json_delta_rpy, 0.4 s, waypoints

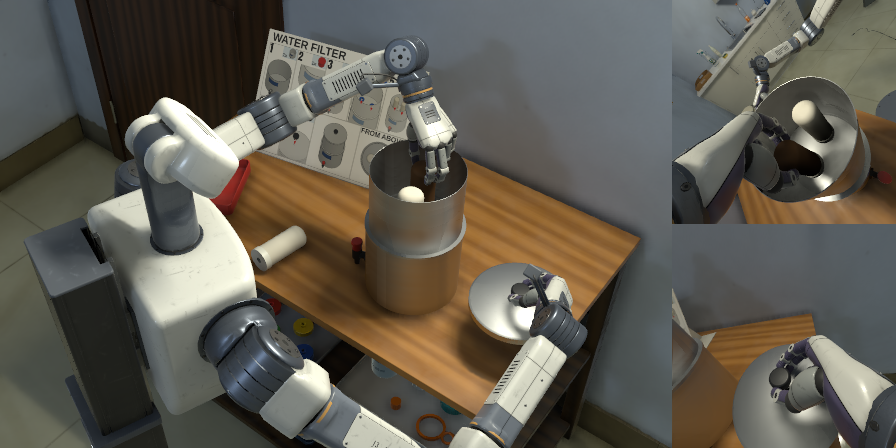R 637 -165 133, -9 76 -64, 99 12 0, 27, tips 15 25 124, 24 68 125, 6 66 125, -10 43 56, -22 41 51. L 582 92 282, 0 0 -100, 6 100 0, 44, tips 14 -17 124, 24 -75 125, 6 -76 125, -10 -41 65, -21 -39 59. Camera -209 -939 1370, 36 63 -69, 86 -51 -2

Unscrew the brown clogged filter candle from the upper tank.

{"right": {"position": {"x": -0.2, "y": 0.2, "z": 0.8}, "grip": 0.12, "thumb": {"thumb_x": 4.2, "thumb_y": 23.1, "thumb_z": -7.1}, "index": {"index_x": -2.1, "index_y": -14.0, "index_z": -4.5}, "middle": {"middle_x": -0.1, "middle_y": -8.2, "middle_z": -2.9}, "ring": {"ring_x": -0.3, "ring_y": -0.7, "ring_z": 0.3}, "little": {"little_x": 0.3, "little_y": 0.0, "little_z": -0.1}}, "left": {"position": {"x": 0.1, "y": 0.2, "z": 0.9}, "rotation": {"roll": 0.0, "pitch": -0.4, "yaw": 45.4}, "grip": 0.29, "thumb": {"thumb_x": 2.4, "thumb_y": -14.6, "thumb_z": -2.1}, "index": {"index_x": -1.0, "index_y": 8.7, "index_z": -1.1}, "middle": {"middle_x": 0.0, "middle_y": 8.0, "middle_z": -2.1}, "ring": {"ring_x": 0.0, "ring_y": 0.1, "ring_z": -4.1}, "little": {"little_x": 0.9, "little_y": 0.1, "little_z": -4.0}}}
